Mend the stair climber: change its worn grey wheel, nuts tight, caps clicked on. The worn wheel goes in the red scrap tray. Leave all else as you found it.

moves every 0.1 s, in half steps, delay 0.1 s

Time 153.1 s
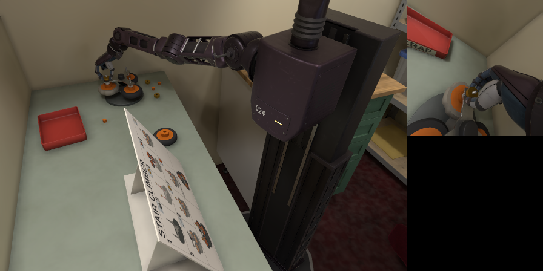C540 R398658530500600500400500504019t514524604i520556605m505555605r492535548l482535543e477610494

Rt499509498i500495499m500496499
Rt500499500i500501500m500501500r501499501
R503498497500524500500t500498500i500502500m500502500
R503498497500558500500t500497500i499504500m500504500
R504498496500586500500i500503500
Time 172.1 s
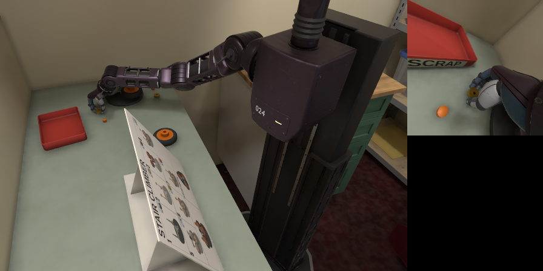C540 R394680500500600500409500542019t512524604i520555605m506557605r492536547l482535543e482631484

R501500499
hold
Rt502512497i499496499
hold
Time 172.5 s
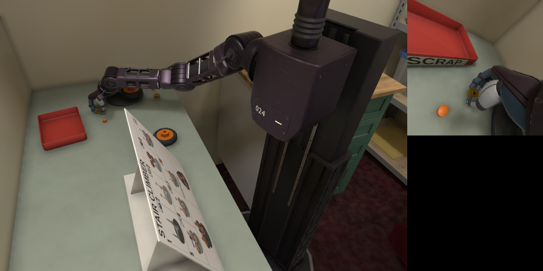C540 R394681500500600500409500542019t512524604i520554605m506557605r492536547l482535543e482632484

Rt502509497m500495498
Rt500504499i500498499m500498499
Rt499499500i500501500m500501500
Rt499497500i500503500m500503500
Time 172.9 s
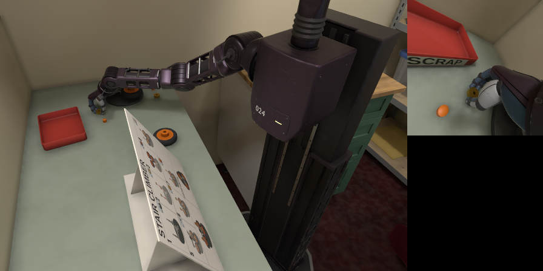C540 R394681500500600500409500542019t513524604i520555605m506557605r492536547l482535543e482632484

Rt499499500i500501500m500501500
R501494499t500498500i500502500m500503500
R501488499t500494500i500506500m500505500r500499502l500499502
R501476499m500503500r500498503l500499503
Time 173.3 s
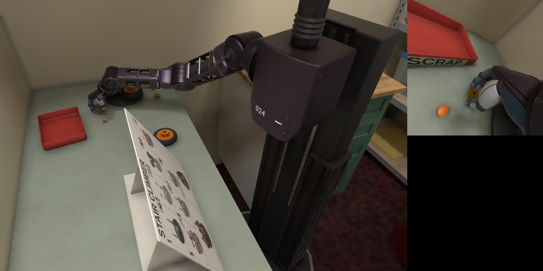C540 R394681500500600500409500542025t512521605i520558605m506560605r492536547l482535543e482632484

R503462500r500498505l501498503
R504442504i500501500l501499504
R508426509500502500500l500500503
R516412526500504500500r500500502l500500503
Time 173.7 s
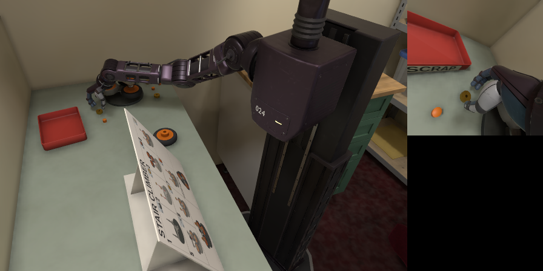C540 R394672501500600500409500542034t512516605i520563605m506562605r492534552l482533547e483630486

R527406544500506500500
R537412564500510500500r500500502
R545426578500514497500r500500502l500500501e531456551
R550444590500516497500e536448557
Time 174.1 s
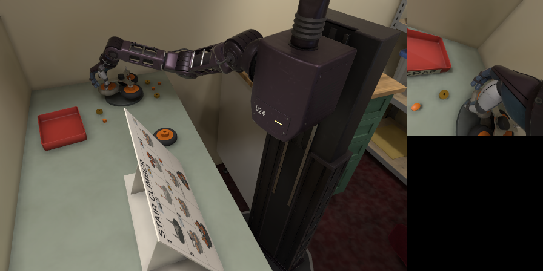C540 R400655511499600500412499547034t512516605i520563605m506562605r492534554l482533549e486624494

R554458594501518499500e539454551
R549478585500520500500e534470534
R541492571500522500500e523486519
R529508552501522499500e512498508
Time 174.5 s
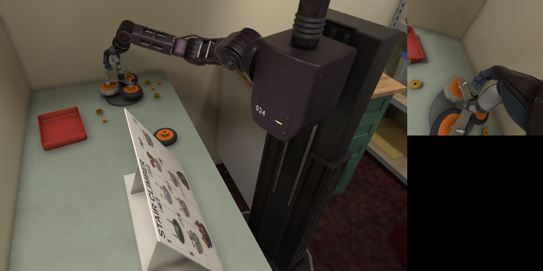C540 R409648529500600499418500558034t512516605i520563605m506562605r492534555l482533550e494616503

R519516532501518499500e506504500
R509512513501512499500
hold
hold
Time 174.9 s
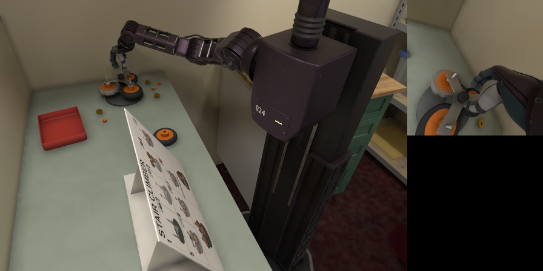C540 R413650535500600499425501566034t512516605i520563605m506562605r492534555l482533550e496616504

hold
hold
hold
R497498497
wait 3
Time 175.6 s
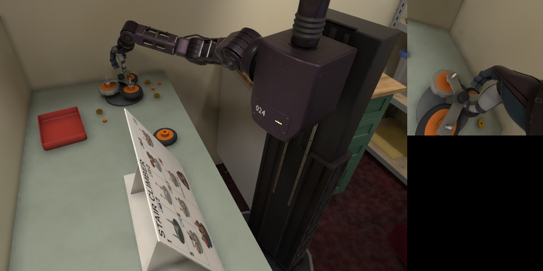C540 R412650535500600500425501567034t512516605i520563605m506562605r492534555l482533550e496616504

R503508497
R503518497
R503530497
R500534497
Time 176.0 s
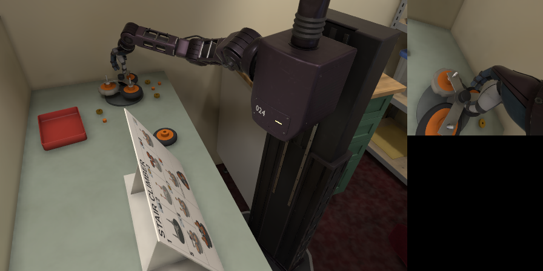C540 R413652535501600500425501567034t512516605i520563605m506562605r492534555l482533550e496617504

R500530497
R500520497t500505500i500495500m500495500
R501512499
Rt500505500i500495500m500495500
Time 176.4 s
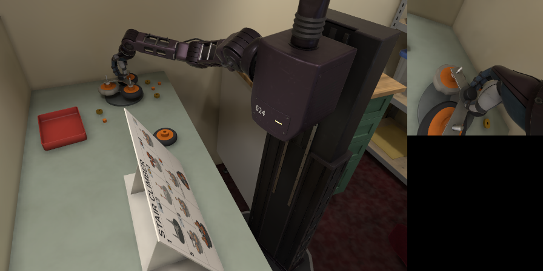C540 R413658535501600500425501567029t512518605i520560605m506560605r492534555l482533550e496619503

R500500497t500505500i500495500m500495500
Rt500505500i500495500
Rt501507498i499496499m499497498
Rt502516495i499493498m499493497r500500498l500500498
Rt503523492i498490497m499490496l501500498
Rr500500497
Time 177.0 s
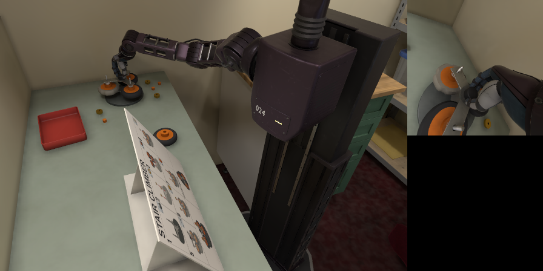C540 R413659535500600500425501567021t512522604i520556606m505556605r492534554l482533549e496619503

R501494499t502522492i498488496m500490496l501500498
R501486499r500500498
R500472497r500500498l500500498
R502462496
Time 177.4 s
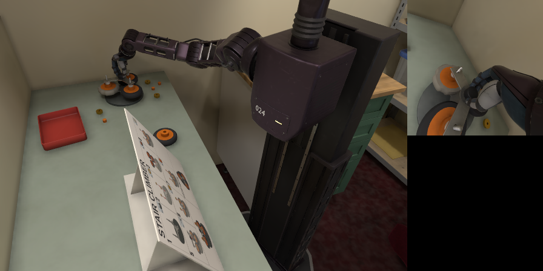C540 R413657535500600500425501567020t512523604i520556605m505555605r492534552l483533547e496619503

R502458496r500500498l500500498
R500462497
R500476497r500500498l500501498
hold
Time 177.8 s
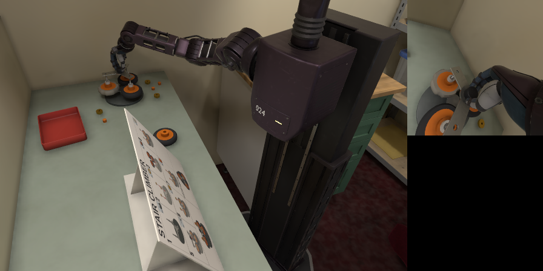C540 R412650535500600500425500567020t512523604i520556605m505555605r492534549l482533545e496617504

hold
Rr499501499l500501499
hold
R505492493501498501500e507494507
R513484485501496501500e518490513
R525476468500490500500i498487496r500501499e532488520
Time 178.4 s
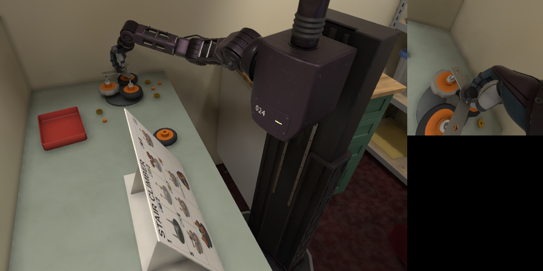C540 R413649534500600500425500566020t512523604i520556605m505555605r491534548l482535543e496616505

R540472449500486500500e549486526
R555476427500478500500e567488528
R570484408499472499500e577502521
R581502396499468499500e580518510
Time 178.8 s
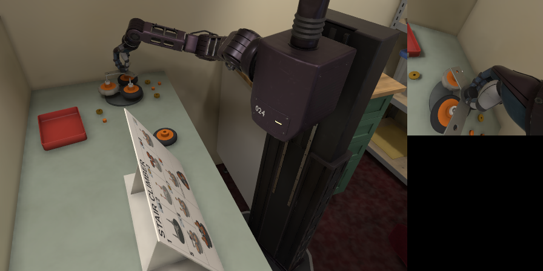C540 R420645525499600501419499559020t512523604i520556605m505555605r491535547l482535543e506614509

R581524396499468499500e579532500
R573554405499470499500e572536493
R561582419499476499500e563540486
R546600438499482499500e552546477
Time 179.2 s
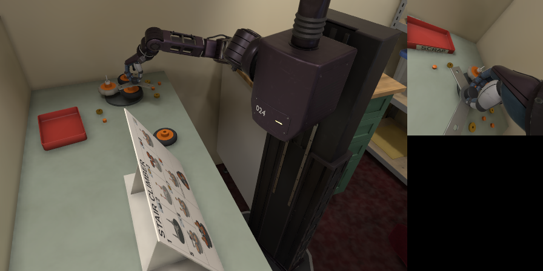C540 R435649506500600501408499540020t512523604i520556605m505555605r491535547l482535543e522619510

R529606457499488499500e538554468
R517598474497492500500t501521493r500501500
R509580486
R506558492
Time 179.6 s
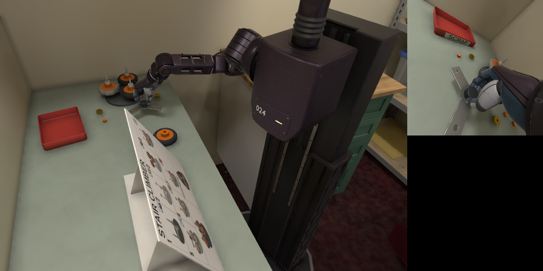C540 R442669497500600500405500531020t512523604i520556605m505555605r491535547l482535543e530629504

R502540496
R500524497
R500514497
hold
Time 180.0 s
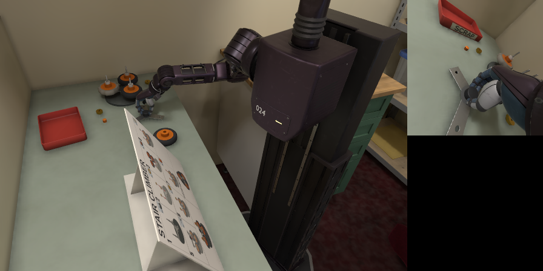C540 R442679496500600499405500531020t511523604i520556605m505555605r492536547l482535543e531633501

hold
hold
R500500497t502511497i499494498m500495498
R500500497501498499500t501500500i500499500m500499500
Rt500498500i500502500m500502500
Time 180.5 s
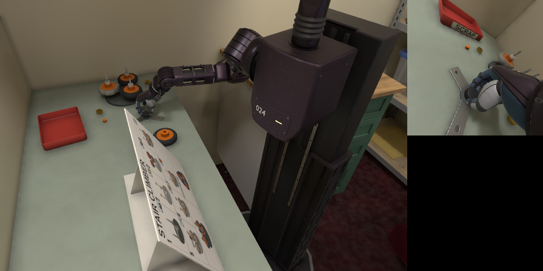C540 R442680496500600499405500531020t511523604i520556605m505555605r492536547l482535543e532633501

R500498497500500500500t500496500i500504500m500504500
R500492497t500494500i500507500m500507500r500500501l500500501
R499486499t501495500i500505500r500500503l501498502
R497472500500504500500t501498500i500502500r500499503l500498504
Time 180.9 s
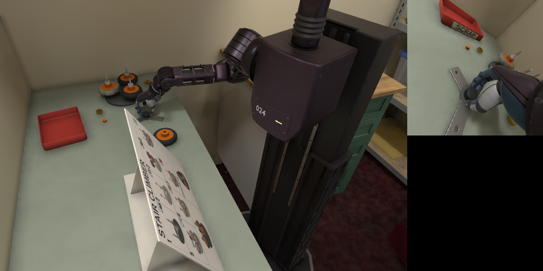C540 R442679496500600499405500531030t511518604i520560605m505560605r492536547l482535543e531633501

R494460503500508500500t501503500i500499500m501500500r500498507l500498506
R477444516500516500500t501509499i500496499m500496499r500498505l500500504
R455436531501524499500t501503500i500497500m500497500r500499504l501500503
R431430550501526499500t501507499i500496500m500497500r500500501l501500501e422454528
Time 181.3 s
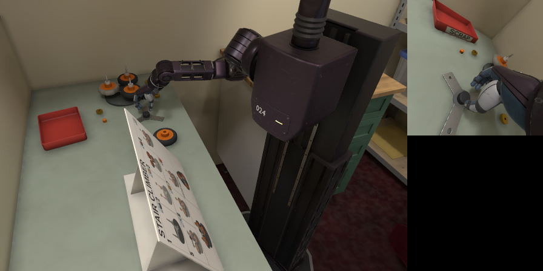C540 R441672497500600499407500536030t512519604i520561605m505562605r492534554l482533549e529631503

R417430560500526500500t500498500i500500501m500500501r500500501l500500501e411438530
R408434566501524501500e406440519
R404436570501522501500t500496501i500501500
R401442572503518500500
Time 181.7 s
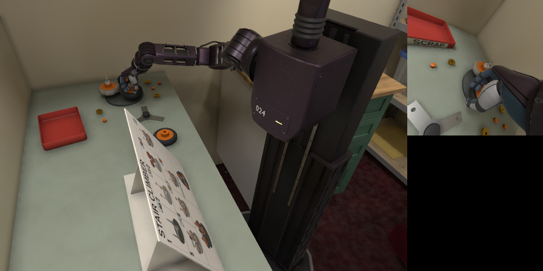C540 R425659509500600499415501552026t513521604i520559606m505560606r492534555l482533550e513622507

R402452571501516499500
R411466563501514501500
R429480552501512501500
R450496538503508503500
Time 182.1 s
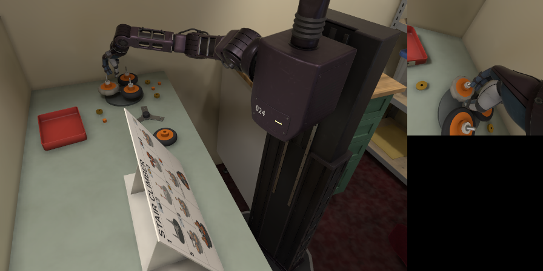C540 R406649523501600499421502562028t513519605i520560605m505560606r492534556l482533550e492610505

R471508524503506503500
R488512511
hold
hold
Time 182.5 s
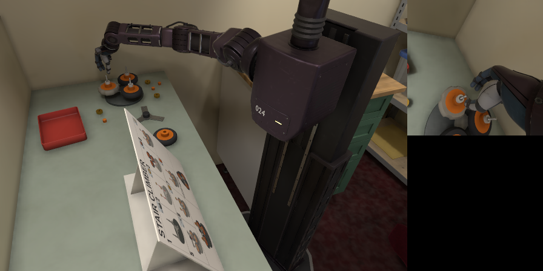C540 R398649530500600499424500565028t513519605i520560605m505560606r492534556l482533550e483604502

hold
hold
hold
R506500497
hold
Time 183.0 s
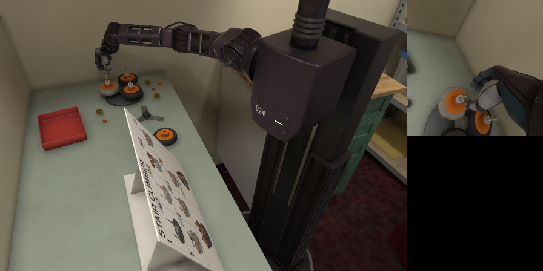C540 R398650530500600500424500565028t513519605i520560605m505560606r492534556l482533550e483604502

hold
hold
R502512496
R502526496
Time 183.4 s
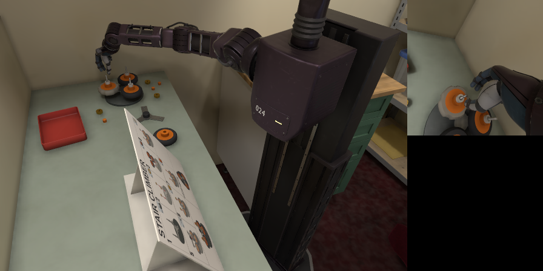C540 R399650530500600500424500565028t513519605i520560605m505560606r492534556l482533550e484604502

R500542497
R500548497
R502542496
R502530496t500506500i500494500m500494500
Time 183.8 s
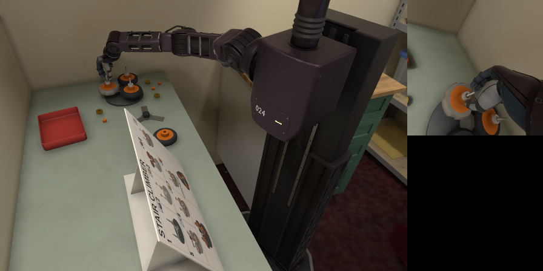C540 R398659530500600500424500565028t513519605i520560605m505560606r492534556l482533550e483606501

R503518497
R503510497t500506500i500494500m500494500
Rt500505500i500495500m500495500
R503498497500498500500t500504499i500497499m500497499
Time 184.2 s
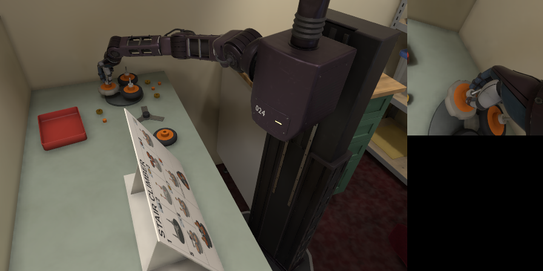C540 R398663529500600500424500565016t513525605i520553606m505554606r492534556l482533550e482608499

Rt500508498i499496499m500496498r500500498l500500498
R503498497500500500500t501512496i499495498m500494497l501500498
R503494497r500500497
R503490497t501512496i499494498m500493497l501501498
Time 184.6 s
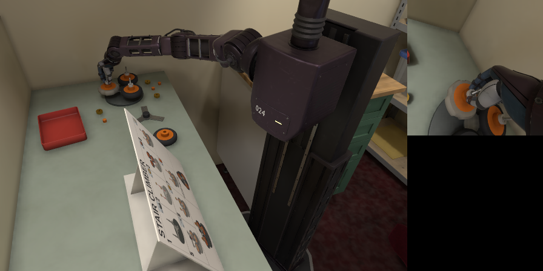C540 R398662529500600499424500565012t513527604i520551605m505552605r492534554l482533549e482608499

R501482499r500500498
R503472497r500500498l500500498
R503458497r500500498l500500498
R503452497
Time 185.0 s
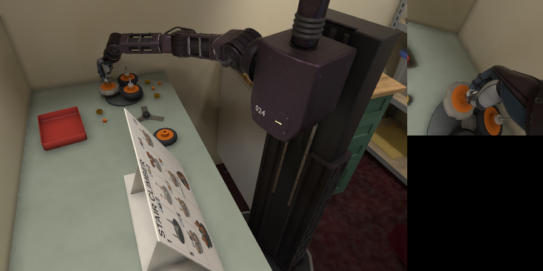C540 R398658529500600499424500565012t513527604i520551605m505552605r492534551l482533546e483607500

R503458497r500500498l500500498
R503468497
R503482497
Rr500501498l500501499
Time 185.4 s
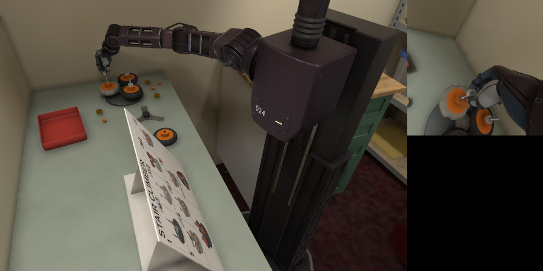C540 R398651529500600500424500565012t513527604i520551605m505552605r492534549l482533544e484605502

hold
hold
R503490492500492500500
R508484482500482500500
R517492462500470500500r499501499l500501499
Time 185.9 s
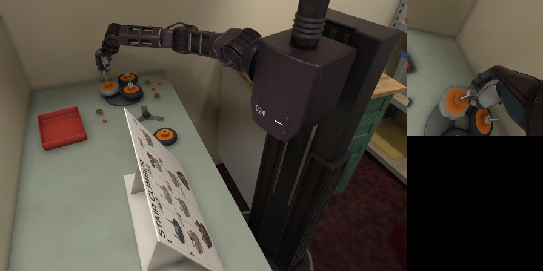C540 R398650529500600499423500564012t513527604i520551605m505552605r492534548l482534543e484605502

R526510443500464500500
R533534423500464500500e545540513
R536554412500468500500e545538510
R535570411500472500500e539540504
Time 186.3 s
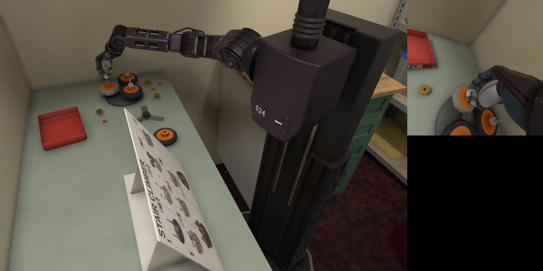C540 R403652519500600500411500545012t513527604i520551605m505552605r491535547l481535543e492611504

R532578416499476499500
R528582428499480499500
R522578441499486499500
R517568460500490500500
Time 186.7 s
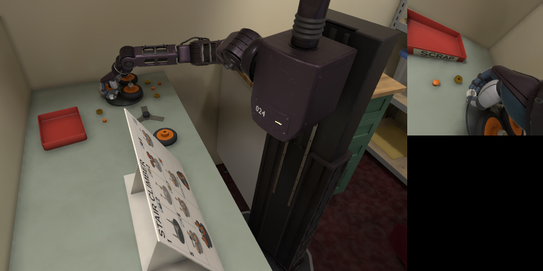C540 R409667503500600500404500529012t513527604i520551605m505552605r491535547l481535542e498619504

R509556475
R505542487
R503528494
R501516499
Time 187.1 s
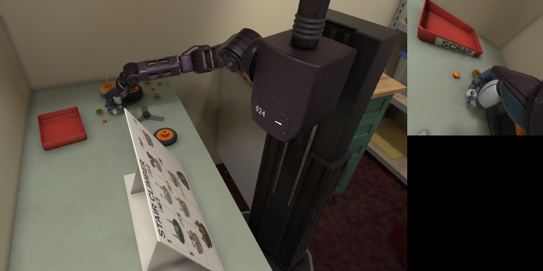C540 R411679497500600500403500525012t513527604i520551605m505552605r491535547l481535542e500624502

R501510499
R500504497499498501500
hold
R501498499500500500500
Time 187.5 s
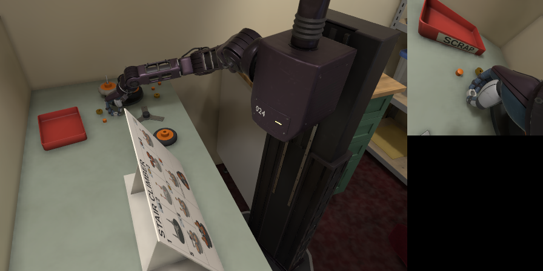C540 R411682497500600500403500524012t513527604i520551605m505552605r491535547l481535542e500625501

hold
hold
Rt500506498i500497499m500497499
Rt500501500i500499500m500499500
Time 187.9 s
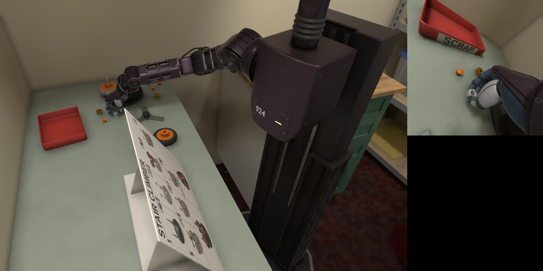C540 R411681497500600500403500524012t513527604i520551605m505552605r491535547l481535542e500625501

Rt500498500i500502500m500502500
Rt500499500i500501500m500501500
R500494497t500498500i500503500m500503500
R500486497t500496500i500505500m500504500
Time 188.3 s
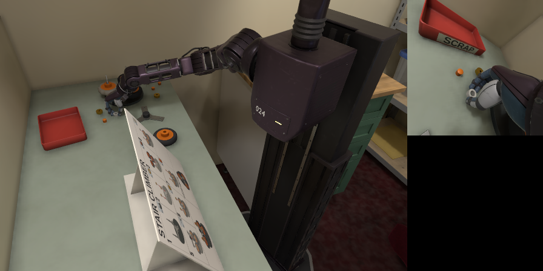C540 R411681497500600500403500524016t513525604i520553605m505554605r491535547l481535542e500625501

R501470499500502500500t500491500i500510500m500509500r500498502l500499501
R500456500500506500500t500491500i500509500m500508500r500499505l501498504
R498436507500512500500t500494500l500499503
R492418518500520500500r500500503l501499505
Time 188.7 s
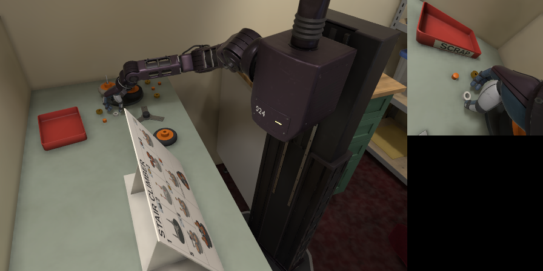C540 R411675498500600500404500527034t513516604i520563605m505563605r491534550l482534545e500624502

R484406539500530500500r500501503
R475400561501536499500r500501503l501499503
R467414585501538499500r500500502e456448502
R459436597501536499500l500500501e448442497
